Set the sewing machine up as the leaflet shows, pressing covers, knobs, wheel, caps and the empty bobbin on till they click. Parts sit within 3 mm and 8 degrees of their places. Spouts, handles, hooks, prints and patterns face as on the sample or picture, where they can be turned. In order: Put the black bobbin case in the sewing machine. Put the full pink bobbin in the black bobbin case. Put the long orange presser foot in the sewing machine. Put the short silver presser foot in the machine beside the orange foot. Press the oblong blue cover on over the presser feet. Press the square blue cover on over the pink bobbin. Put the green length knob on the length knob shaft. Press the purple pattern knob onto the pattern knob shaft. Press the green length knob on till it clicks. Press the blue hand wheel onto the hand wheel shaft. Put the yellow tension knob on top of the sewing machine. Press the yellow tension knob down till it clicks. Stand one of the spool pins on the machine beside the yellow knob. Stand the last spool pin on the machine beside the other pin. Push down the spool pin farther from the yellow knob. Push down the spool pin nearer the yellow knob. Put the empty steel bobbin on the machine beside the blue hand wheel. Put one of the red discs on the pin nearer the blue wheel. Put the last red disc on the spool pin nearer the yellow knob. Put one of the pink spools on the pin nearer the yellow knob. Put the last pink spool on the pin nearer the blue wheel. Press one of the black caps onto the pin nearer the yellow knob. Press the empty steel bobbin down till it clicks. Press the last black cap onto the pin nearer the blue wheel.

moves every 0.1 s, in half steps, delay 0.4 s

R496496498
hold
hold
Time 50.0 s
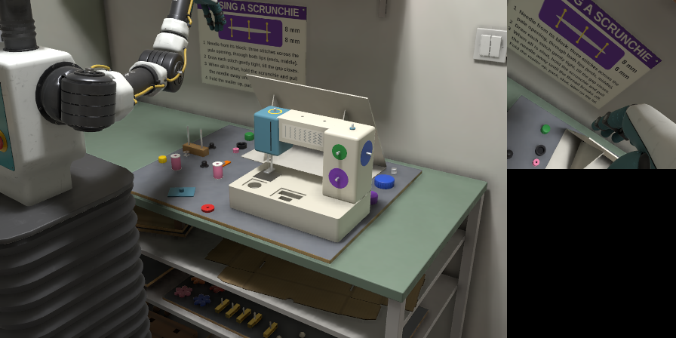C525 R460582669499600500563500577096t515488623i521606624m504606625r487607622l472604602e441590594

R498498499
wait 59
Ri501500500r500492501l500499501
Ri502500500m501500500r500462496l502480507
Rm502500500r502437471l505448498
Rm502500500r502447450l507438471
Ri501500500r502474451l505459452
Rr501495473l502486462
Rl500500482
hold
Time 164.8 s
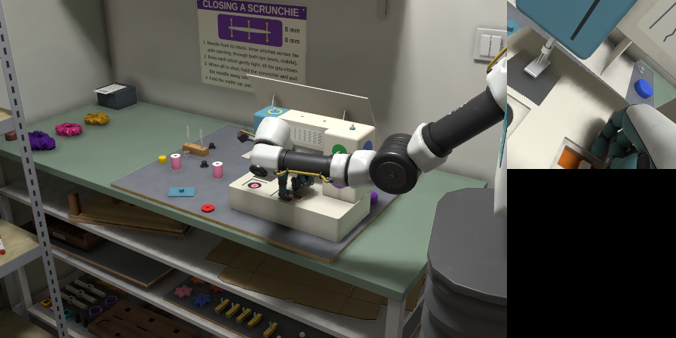C525 R520670580499600498561503579010t518529606i517565608m506543573r490541565l479539559e568617509

hold
hold
hold
hold
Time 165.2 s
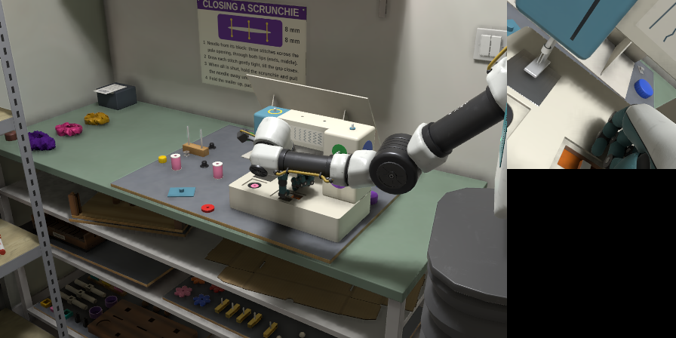C525 R520670580499600498561503579010t518529606i517565608m506543574r490540566l478539559e568617509

hold
hold
hold
hold
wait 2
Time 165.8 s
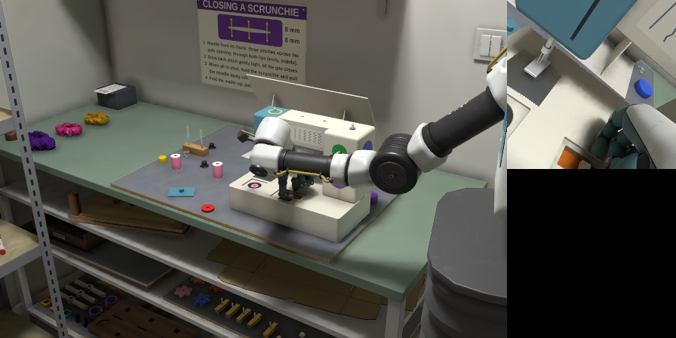C525 R520670580499600498561503579010t518529606i517565608m506543574r490540566l478539559e568617509

hold
hold
hold
hold
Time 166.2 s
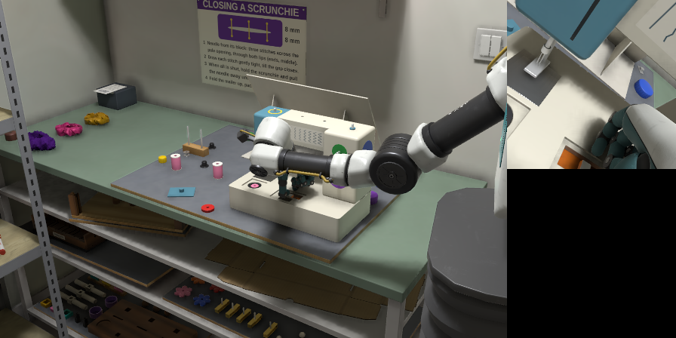C525 R520670580499600498561503579010t518529606i517565608m506543574r490540566l478539559e568617509

hold
hold
hold
hold
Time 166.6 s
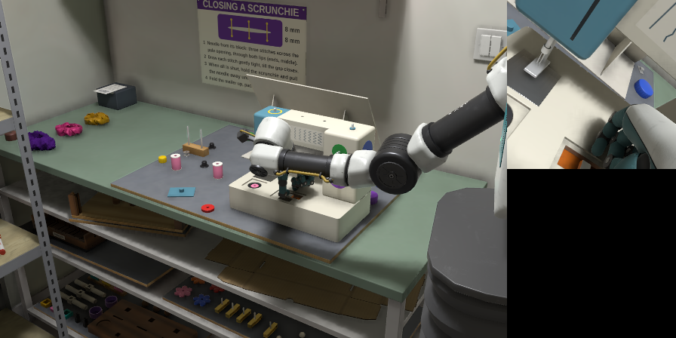C525 R520670580499600498561503579010t518529606i517565608m506543574r490540566l478539559e568617509

hold
hold
hold
hold
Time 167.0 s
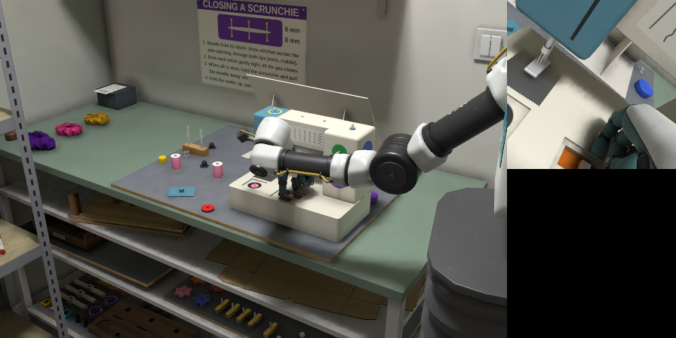C525 R520670580499600498561503579010t518529606i517565608m506543574r490540566l478539559e568617509

hold
hold
hold
hold
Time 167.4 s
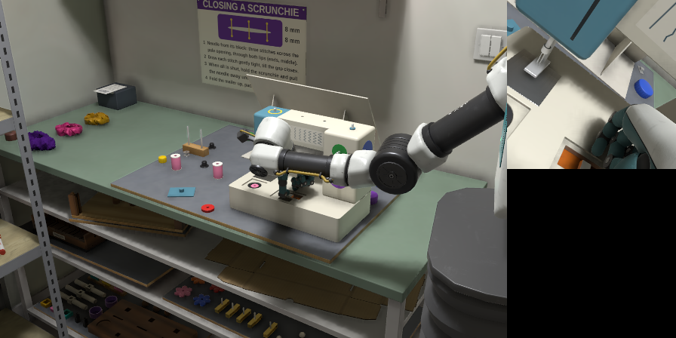C525 R520670580499600498561503579010t518529606i517565608m506543574r490540566l478539559e568617509

R501494498
R502478496
R500462496t500498500i500502500
R496448489499494502500
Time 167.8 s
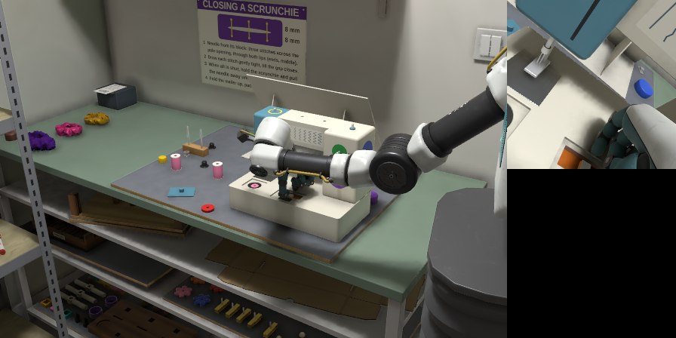C525 R520670580499600498561503579010t518529606i517565608m506543574r490540566l478539559e568617509

R489446482498488504500
R479442470497478505500
R472440460497470505500
R471430453498464508500
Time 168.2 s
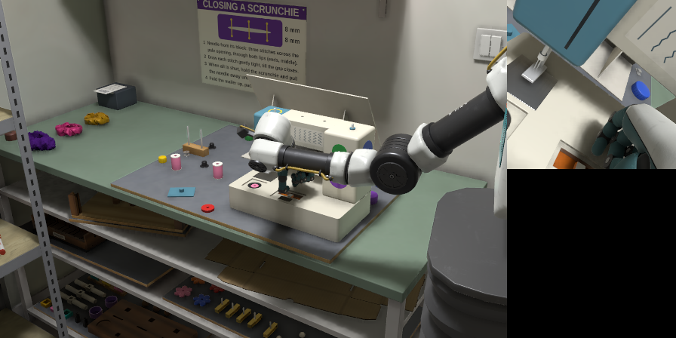C525 R520666580499600498561503579012t518528606i517566608m506543574r490540566l478539559e569617509

R472422452500462509500
R480414453502462510500
R485406456504462511500
R494400455507464512500
